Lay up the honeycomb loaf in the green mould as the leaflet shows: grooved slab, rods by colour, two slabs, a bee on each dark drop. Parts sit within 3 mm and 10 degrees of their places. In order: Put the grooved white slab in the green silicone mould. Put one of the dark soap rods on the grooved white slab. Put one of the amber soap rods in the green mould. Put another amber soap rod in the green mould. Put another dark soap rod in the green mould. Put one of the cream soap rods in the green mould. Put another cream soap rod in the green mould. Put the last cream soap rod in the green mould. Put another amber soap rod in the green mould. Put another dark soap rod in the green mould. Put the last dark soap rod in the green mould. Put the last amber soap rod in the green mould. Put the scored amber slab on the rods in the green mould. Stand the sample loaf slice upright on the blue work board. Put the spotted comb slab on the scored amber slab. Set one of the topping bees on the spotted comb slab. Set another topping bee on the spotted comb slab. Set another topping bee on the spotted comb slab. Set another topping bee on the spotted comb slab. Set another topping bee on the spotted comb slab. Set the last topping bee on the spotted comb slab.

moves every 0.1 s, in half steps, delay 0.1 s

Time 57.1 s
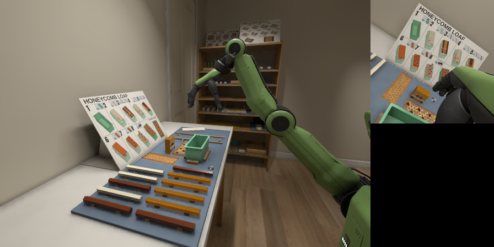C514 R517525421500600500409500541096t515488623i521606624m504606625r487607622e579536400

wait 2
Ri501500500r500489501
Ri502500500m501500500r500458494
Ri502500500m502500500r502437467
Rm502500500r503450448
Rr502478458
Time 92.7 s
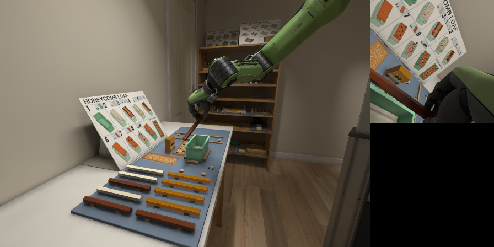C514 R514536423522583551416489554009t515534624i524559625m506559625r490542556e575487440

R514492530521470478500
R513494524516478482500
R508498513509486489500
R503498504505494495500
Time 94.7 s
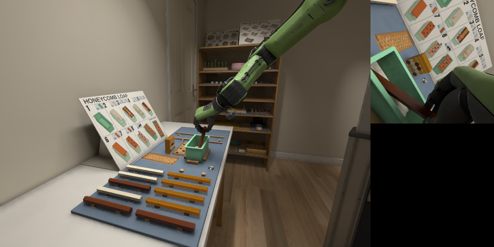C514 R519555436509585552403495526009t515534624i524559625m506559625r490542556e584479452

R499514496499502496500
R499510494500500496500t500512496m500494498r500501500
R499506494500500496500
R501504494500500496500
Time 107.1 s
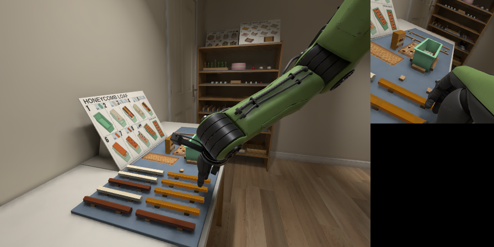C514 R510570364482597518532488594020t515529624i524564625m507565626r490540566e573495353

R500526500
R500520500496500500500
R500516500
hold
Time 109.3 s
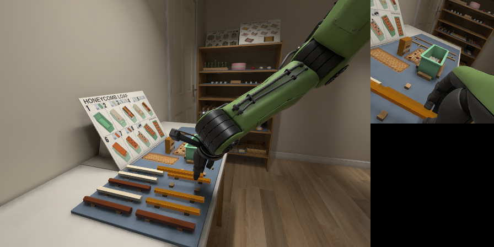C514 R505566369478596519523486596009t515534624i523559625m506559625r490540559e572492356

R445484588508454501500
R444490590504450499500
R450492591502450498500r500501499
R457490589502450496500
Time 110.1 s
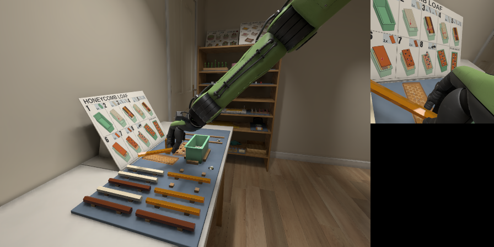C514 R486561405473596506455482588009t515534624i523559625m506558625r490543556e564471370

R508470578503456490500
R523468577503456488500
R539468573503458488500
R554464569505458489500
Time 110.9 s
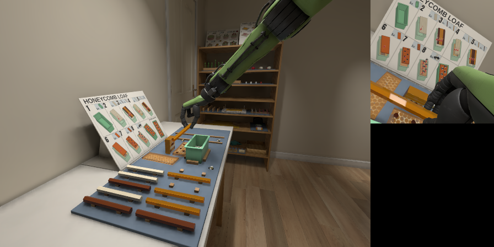C514 R504548436489599503411489544009t515534624i523559625m506558625r490543556e561463373

R564486524511480491500
R546490516507486493500
R527496507504492497500
hold
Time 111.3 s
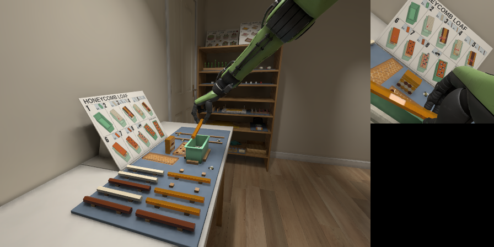C514 R517545441493599508405491530009t515534624i523559625m506558625r490543556e564464373

hold
hold
R497518492504500499500
R496536487510498497500
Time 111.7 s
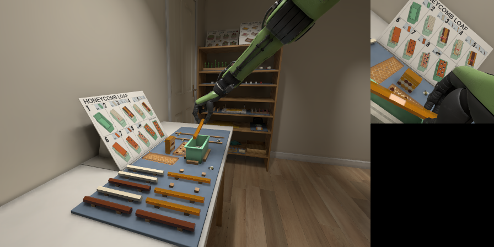C514 R517546441493599509405491530009t515534624i523559625m506558625r490543556e564465373

R496542487513498496500
R497536492513500494500
R497532492513500494500
R497526492511500493500
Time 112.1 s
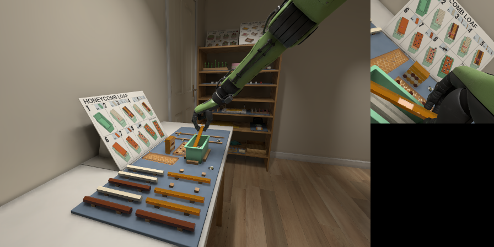C514 R516554439497598517404492528009t515534624i523559625m506558625r490543556e565467372

R497520492509500493500
R499516494509502493500
R499512494507502493500
R497508492507502495500
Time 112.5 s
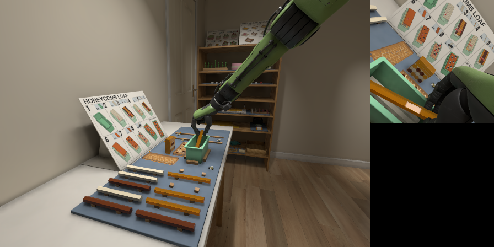C514 R516559438502597524404495528009t515534624i523559625m506558625r490543556e566468372

R497502492505500493500
R499500492505500493500
R499498492503500494500
R499500492502502496500
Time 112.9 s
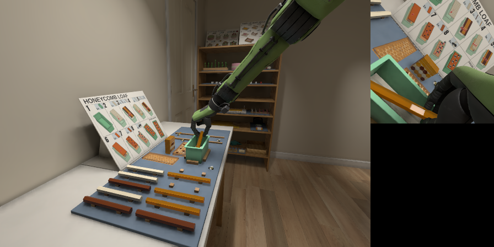C514 R516559436507596528404498529009t515534624i523559625m506558625r490543556e567465373

R499500494t499511497m500494497
hold
hold
Rt500509498i500496499m500496498
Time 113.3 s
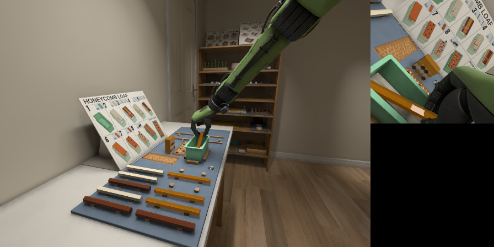C514 R516559436508595529404499529009t514534624i523559625m506558625r490543556e567464374

Rt500503499i500499499m500499499
Rt500499500i500501500m500501500
Rt500498500i500502500m500502500
Rt500497499i500503500m500503500
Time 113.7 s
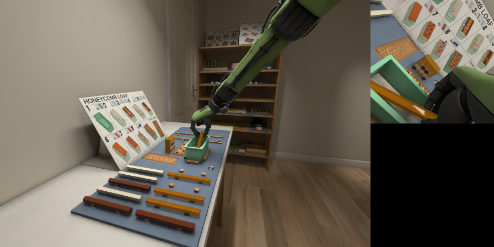C514 R516559436508595529404499529012t514532624i523560625m506559625r490543556e567464374

Rt500498500i500503500
Rm500503500r500499502
Rt501499500r500499505
Ri500501500m500502500r500499505
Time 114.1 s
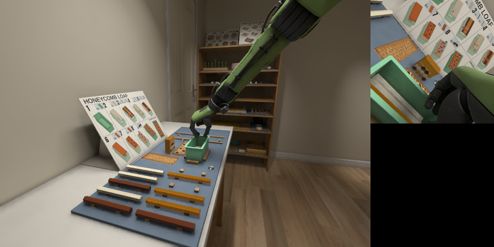C514 R516559435508595529404499529018t514530624i523563625m506563625r490542557e567464374

Rr500499505
Rr500499505
Rr500499505
hold
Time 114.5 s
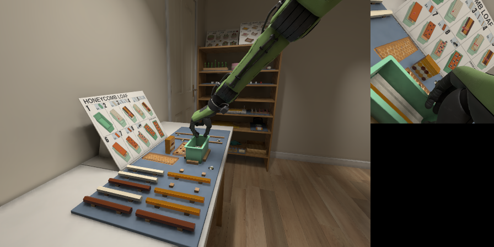C514 R516559436508595529404499529019t515530624i523564625m506564625r490541564e567464374

R500498498
R500488498e500488500
R500472500e500472500
R500460498e500460500
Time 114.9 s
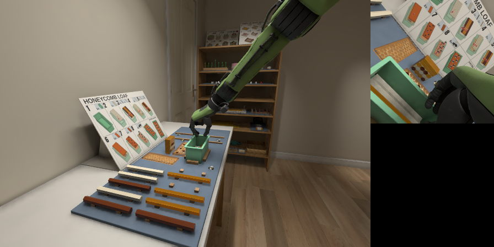C514 R515558436508595529404499529019t515530624i523564625m506564625r490540566e567463374

R502458498e500458500
R502468498e500466500
R500486498
hold
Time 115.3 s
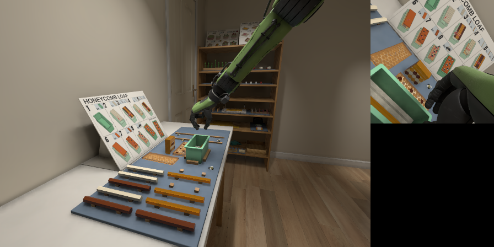C514 R516550435508595529404499529019t515530624i523564625m506564625r490540566e567455374

hold
R500498502
hold
R498498498
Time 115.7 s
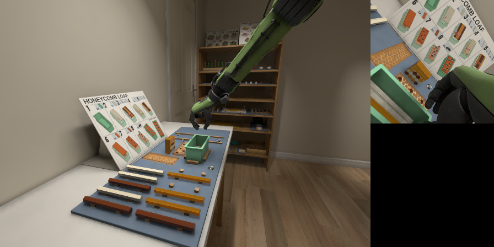C514 R516550436508595529404499529019t515530624i523564625m506564625r490540566e567455374

R485502488502508502500
R469508476503518506500
R452510462503528510500
R446508449504534515500
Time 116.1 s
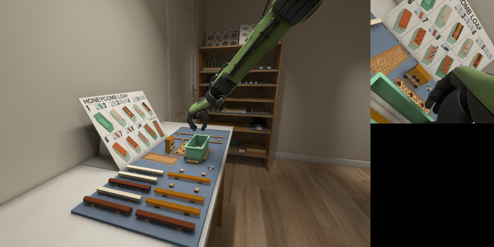C514 R511551432508595529407496538019t515530624i523564625m506564625r490540566e566454374

R445504437506540519500
R451502427505544523500
R462502419501546524500
R474504414499548524500
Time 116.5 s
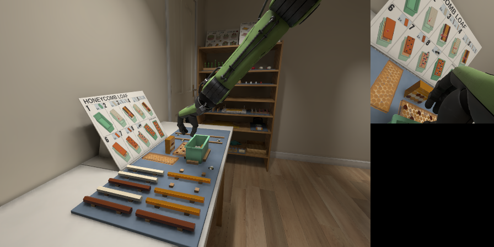C514 R500552418503595530425482563019t515530624i523564625m506564625r490540566e565455373

R487510412497548524500
R495514409493548521500
R504518406492550519500
R510522403490550517500
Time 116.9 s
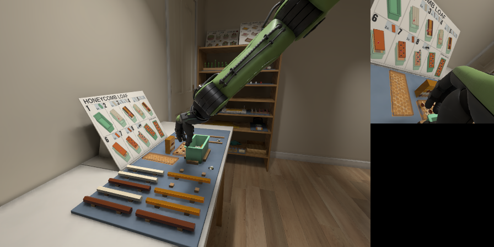C514 R498555399496596526455475586019t515530624i523564625m506564625r490540566e566464369

R514524401488550515500
R517522399488550513500
R519522398487550510500
R519520398487548508500
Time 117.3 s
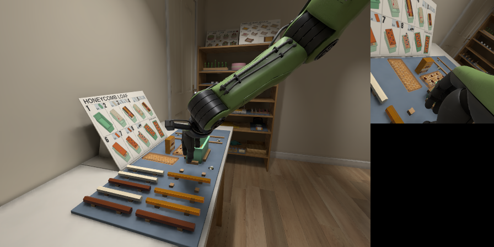C514 R501559377495598519493480598019t515530624i523564625m506564625r490540566e568478360

R518518402489544507500
R517516411490540503500
R515512427492532501500
R511508447494522499500
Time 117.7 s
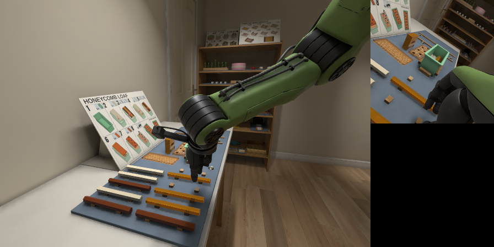C514 R505563357496599513524489596019t515530624i523564625m506564625r490540566e568490347

R506504470498512500500
hold
R500502498500500500500
hold
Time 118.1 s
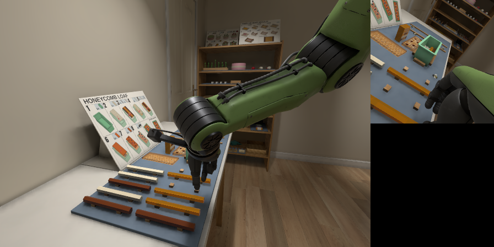C514 R506563352496599511532490594019t515530624i523564625m506564625r490540566e567493343

R500500500
hold
R498508502500500500500
R496524503496500500500
R496536503494500499500
R498538502494500499500
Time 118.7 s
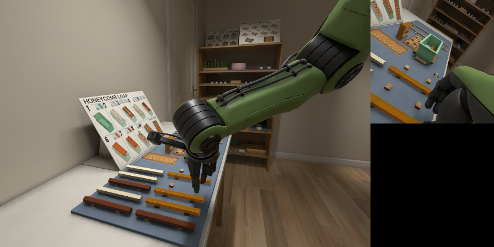C514 R506566352497599510531491595019t515530624i523564625m506564625r490540566e566494342

R498536502494500499500
R500530500496500498500
R500522500
R500516500498500500500
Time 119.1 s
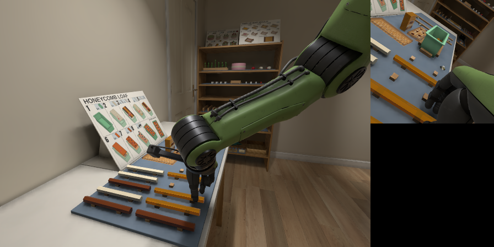C514 R506573353498600506531494595019t515530624i523564625m506564625r490540566e565496338

R500512500
hold
R500502500500500500500
hold
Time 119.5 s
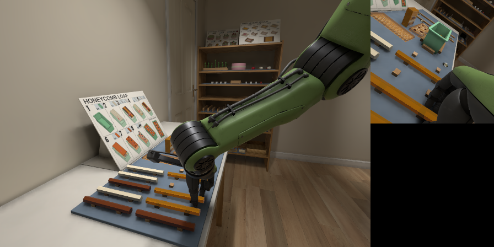C514 R505576353498600505532496595019t515530624i523564625m506564625r490540566e564496337

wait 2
Rt500503501i500498501m500497501
Ri500497501m500496501
Rt500504500i500496500m500495500
Rt500505500i500494500m500494500
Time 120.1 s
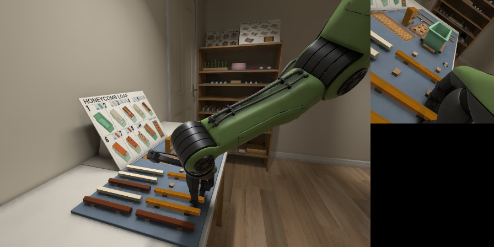C514 R505576353498600505532496595016t515532625i523562626m506562626r490540566e564496337

Rt500505500i500494500m500494500
Rt500501499i500499499m500499499
Rt501506498i499498499m500497498r500500499
R500500498t501512496i499495498m500495497r500500497
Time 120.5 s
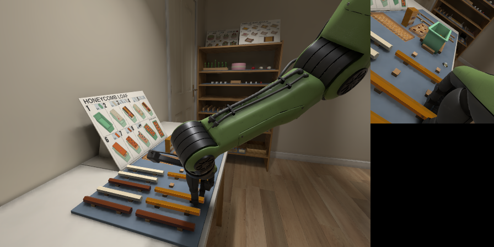C514 R506576353498600505532496595011t515533625i524559626m506559626r490540566e564496337

R500496498t501514496i499494498m500494497
R502480500504500500500r500500497
R500462504506498503500t501513496i499493498m499493497r500500497
R495454526510490503500
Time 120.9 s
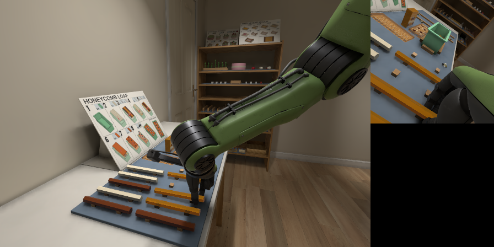C514 R506574353498600506532495595009t515534624i524559626m507558625r490541563e564496338

R489454553512482503500r500500497
R486460579514470502500
R480466592512460501500t501514496r500501497
R475468600512452500500
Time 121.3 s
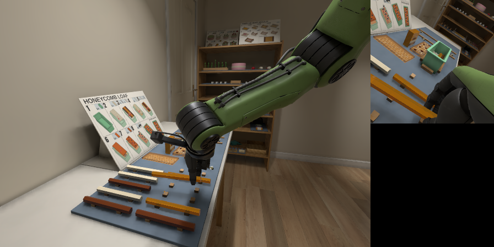C514 R503565363495599513519488597009t515534624i524558626m506558625r490541559e567490348

R475470602512450498500
R475472602513448496500r500501498
R475474600511448495500
R478474598509448493500
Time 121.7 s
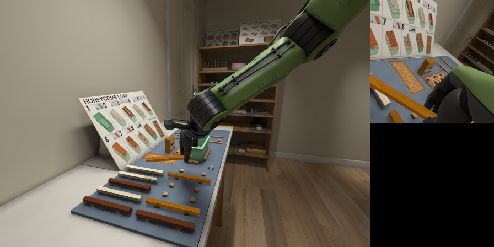C514 R498559385491598519483479596009t515534625i524559626m506558625r490542557e568476361

R482472598507448489500
R488472599508448487500
R494470598506448485500
R506470596504450482500
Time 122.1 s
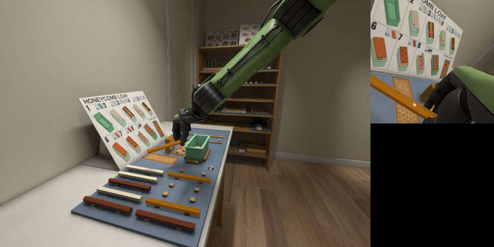C514 R493554406490597521447477581009t515534625i524559626m506558625r490542556e565462370

R519470593502452482500
R533472591502454480500
R548476585504458480500
R560482572506462483500
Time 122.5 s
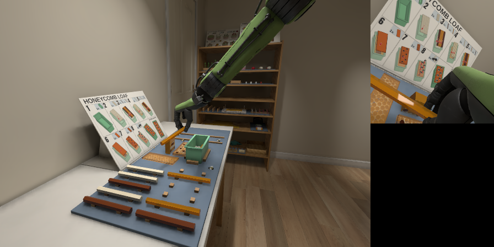C514 R497548426496598522419484556009t515534625i524559626m506558625r490542556e562453374

R565486557506468485500
R560490540508476487500
R545494528507482491500
R525498513
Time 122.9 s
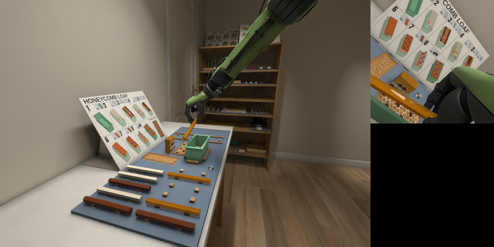C514 R510544440502596526406493534009t515534625i524559626m506558625r490542556e564454373

R508500503500498498500
hold
R500500498500500500500
hold
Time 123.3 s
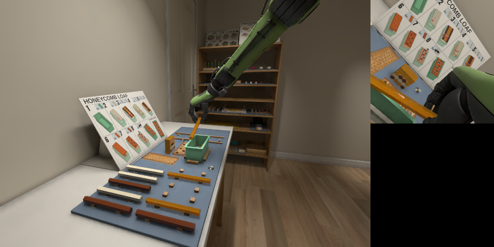C514 R513544441503596528405494530009t515534625i524559626m506558625r490542556e565455373

hold
R498498500
hold
hold
R498498498
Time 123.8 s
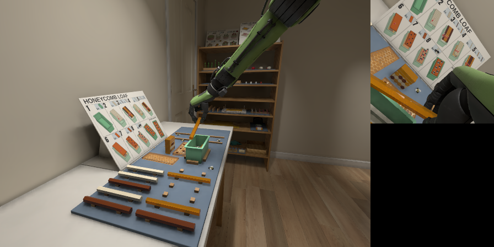C514 R513544441503596528405494530009t515534625i524559626m506558625r490542556e565455373

hold
hold
Ri498492497m500494498r500501500
hold
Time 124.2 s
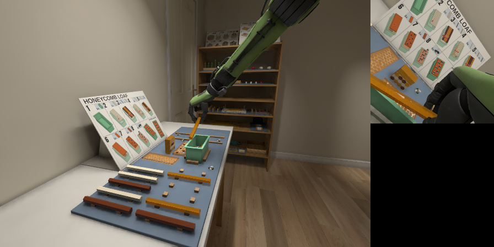C514 R513544441503596528405494530009t515534625i524559626m506558625r490542556e564455373

R500508496502498498500
R501524490508498497500
R500534488512498498500
R497534490512498498500
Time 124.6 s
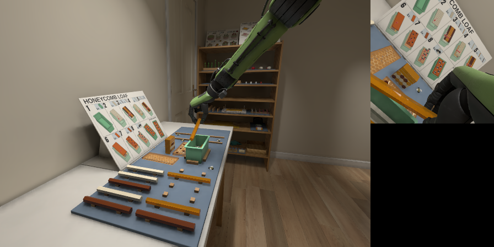C514 R513546441504595530405494529009t515534625i523558626m506558626r490543556e565456373

R499530492512498498500
R499526494510500497500
R499524494508500497500
R497522494506500497500
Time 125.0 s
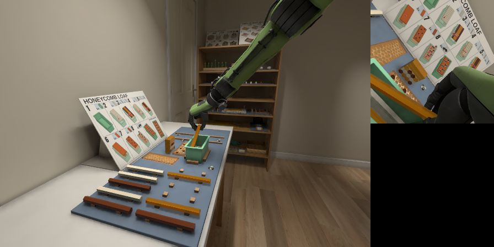C514 R513553439505592539404494528009t515534625i523558626m506558626r490543556e565463370

R497520492506500499500
R497518494504500499500
R499514494502498498500
R501510494502498498500
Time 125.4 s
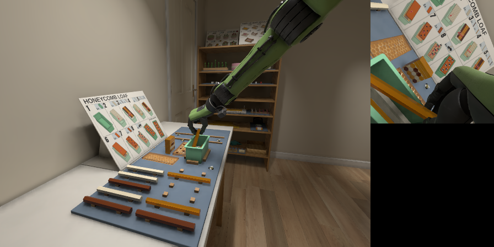C514 R512558438506590543404494528009t515534625i523558626m506558626r490543556e564468367

R501506492
R501504492500500498500
hold
hold
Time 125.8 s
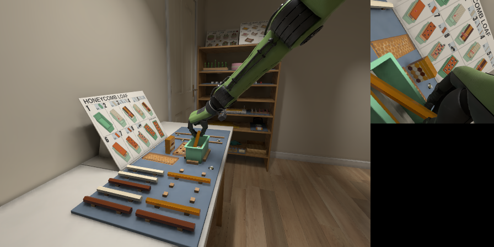C514 R512559437507590544404495527009t514534625i523558626m506558626r490543556e564469366

hold
Rt501507498i500496499m500497499
Rt501500500i500499500m500499500
Rt500498500i500502500m500502500
Rt500498500i499503500m500503500
